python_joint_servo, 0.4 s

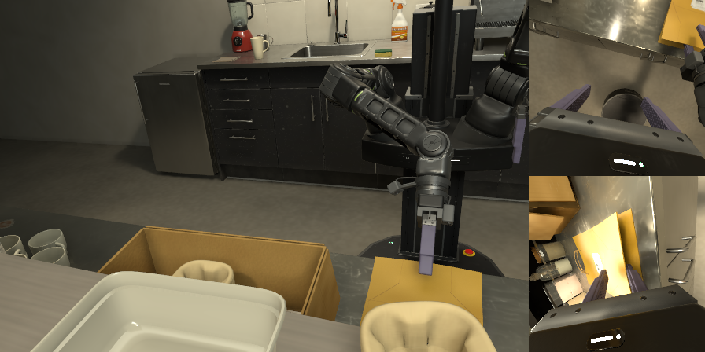R joints 7 67 45 79 67 -54 -11, 747 14 859, 71 0 -71, -71 0 -71, 40. L joints -26 25 -28 79 -9 79 2, 548 231 1030, 0 0 -100, 0 -100 0, 110. Torso joints 504. Camera 1474 30 1433, -81 -38 -43, -37 92 -11
right.servo_j([0.114, 1.178, 0.783, 1.376, 1.173, -0.936, -0.184])
right.gripper.move(0.040)
left.servo_j([-0.457, 0.434, -0.484, 1.373, -0.156, 1.385, 0.040])
left.gripper.move(0.110)
torso.move(0.504)

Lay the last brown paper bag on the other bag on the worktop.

right.servo_j([0.124, 1.152, 0.784, 1.437, 1.160, -0.949, -0.142])
